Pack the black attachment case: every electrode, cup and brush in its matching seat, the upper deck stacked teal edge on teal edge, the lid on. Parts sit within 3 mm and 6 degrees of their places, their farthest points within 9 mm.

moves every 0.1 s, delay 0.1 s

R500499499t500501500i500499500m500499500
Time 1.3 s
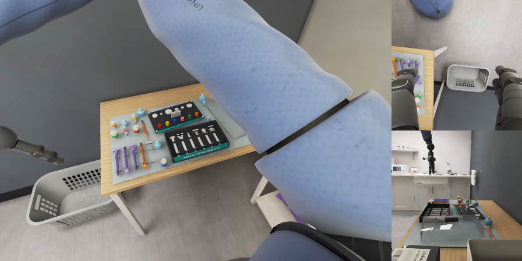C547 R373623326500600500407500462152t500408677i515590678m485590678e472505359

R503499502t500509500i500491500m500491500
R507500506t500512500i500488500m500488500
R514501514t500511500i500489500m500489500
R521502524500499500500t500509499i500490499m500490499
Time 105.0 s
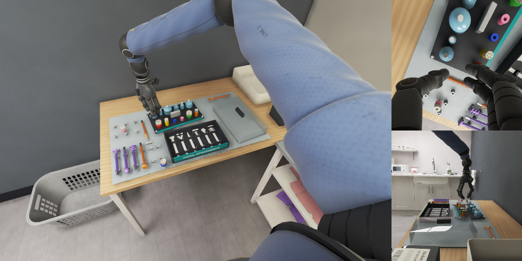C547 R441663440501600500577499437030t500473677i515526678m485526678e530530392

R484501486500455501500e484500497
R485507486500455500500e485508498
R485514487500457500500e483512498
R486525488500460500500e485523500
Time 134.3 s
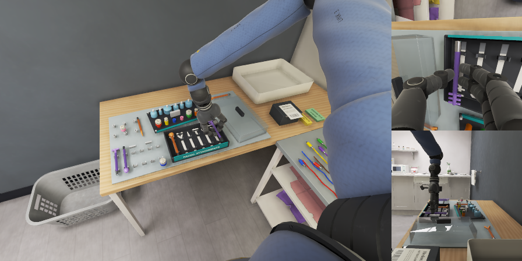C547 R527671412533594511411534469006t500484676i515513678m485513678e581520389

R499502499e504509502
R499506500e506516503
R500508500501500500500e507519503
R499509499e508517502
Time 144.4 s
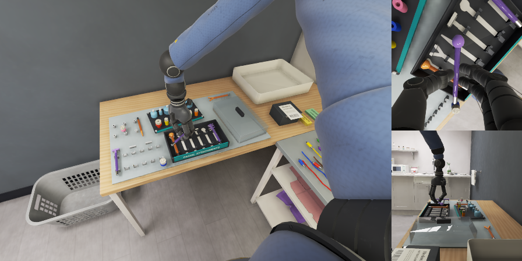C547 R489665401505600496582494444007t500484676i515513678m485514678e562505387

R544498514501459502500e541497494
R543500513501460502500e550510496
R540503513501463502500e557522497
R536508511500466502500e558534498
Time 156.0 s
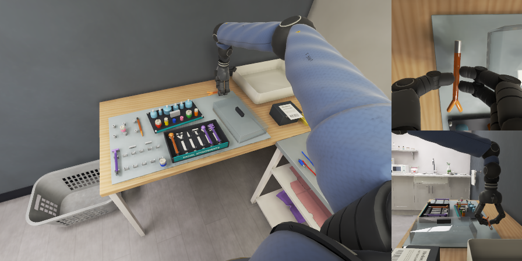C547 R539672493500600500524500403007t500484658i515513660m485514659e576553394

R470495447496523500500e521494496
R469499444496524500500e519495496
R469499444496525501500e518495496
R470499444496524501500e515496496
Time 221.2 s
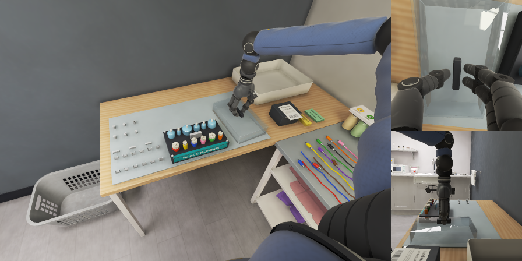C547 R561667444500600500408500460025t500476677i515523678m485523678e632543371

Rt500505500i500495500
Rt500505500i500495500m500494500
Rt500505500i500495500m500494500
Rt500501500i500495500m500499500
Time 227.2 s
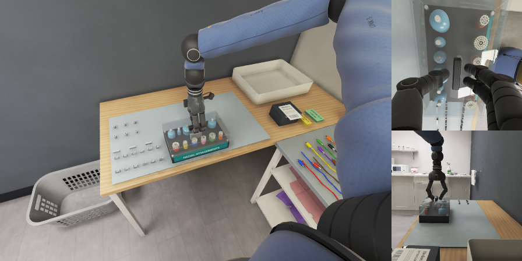C547 R502656406501600497533497406034t500471677i515527678m485528679e598527386

Rt500476498
Rt500490499
Rt500502500m500503499
R499496499t500507501
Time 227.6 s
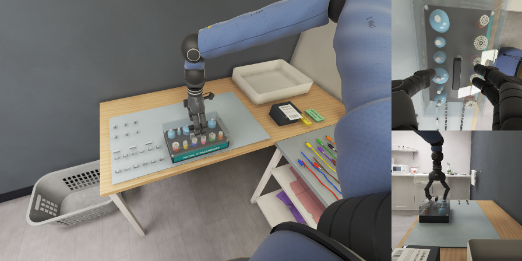C547 R502656406501600497533497406076t500446676i515545678m485545679e598527386

R499491499
R499482498e500491498
R500472497e504483495
R502464492
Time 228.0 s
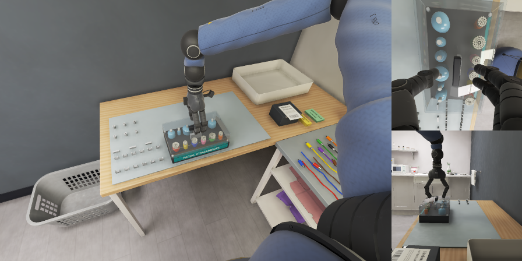C547 R502651405501600497533497406070t500453676i515545678m485546678e599525385

R505461485
R505460484
R504461488
R501469493e503483493
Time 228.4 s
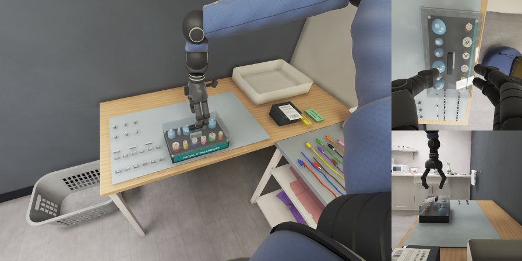C547 R504635401500600498533498406070t500453676i515545678m485546678e604517382

R499480497e499483495
R499489499e497488497
R500495499
hold
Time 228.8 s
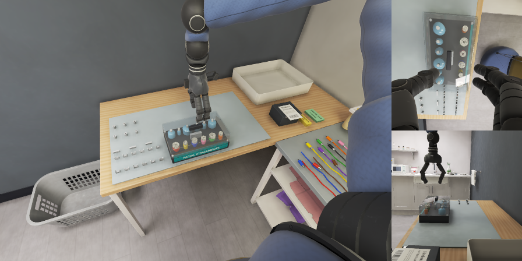C547 R504628400501600498533497406070t500453676i515545678m485546678e604510379

hold
hold
hold
hold
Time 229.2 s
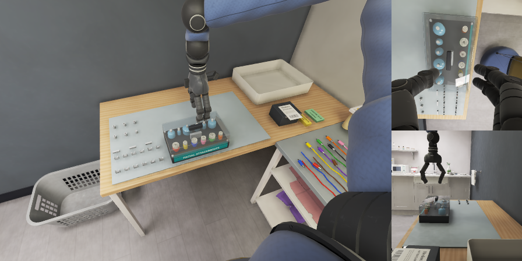C547 R504628400501600497533497406070t500453676i515545678m485546678e604509379

hold
hold
hold
hold
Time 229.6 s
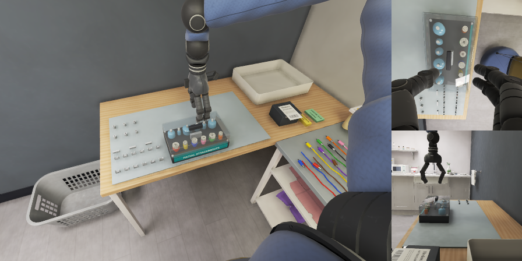C547 R504628400501600497533497406070t500453676i515545678m485546678e604509379

hold
hold
hold
hold
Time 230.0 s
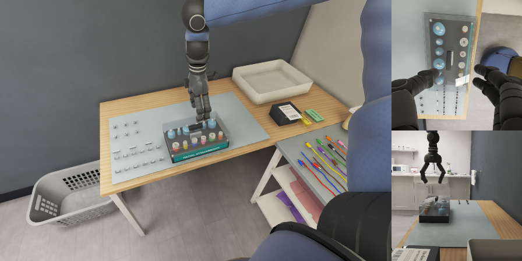C547 R504628400501600497533497406070t500453676i515545678m485546678e604509379

done
